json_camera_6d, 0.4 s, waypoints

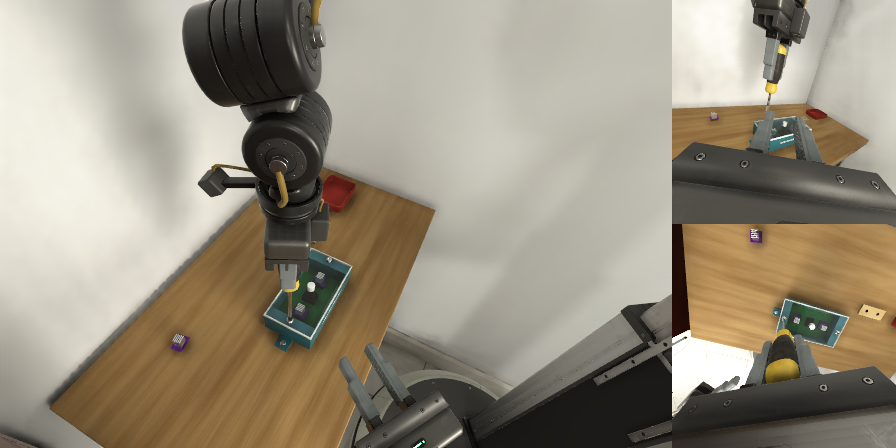R -64 60 472, -10 68 73, -5 -74 67, 29. L 30 172 436, -49 -67 56, 87 -30 39, 28. Camera 1326, 10 -67 -73
{"right": {"position": [-0.064, 0.060, 0.472], "rotation": [-0.993, -0.036, -0.109, -0.047, -0.737, 0.675], "gripper": 0.029}, "left": {"position": [0.030, 0.172, 0.436], "rotation": [0.095, -0.675, -0.731, 0.868, -0.304, 0.394], "gripper": 0.028}}

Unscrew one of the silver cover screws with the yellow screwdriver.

{"right": {"position": [-0.063, 0.062, 0.471], "rotation": [-0.527, 0.585, -0.617, -0.844, -0.446, 0.297], "gripper": 0.000}, "left": {"position": [0.030, 0.172, 0.436], "rotation": [0.095, -0.675, -0.731, 0.868, -0.304, 0.394], "gripper": 0.028}}
